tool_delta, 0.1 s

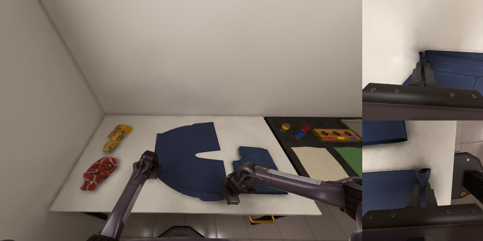R 245 799 196, 0 100 1, -1 1 -100, 10. L -156 807 316, 0 100 0, 2 0 100, 6. Base. Head 0 46. Camera 1633, 0 72 69, 100 0 0

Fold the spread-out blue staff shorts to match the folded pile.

R500511488500500500492 L500488492500500500498 B500500500 E500501
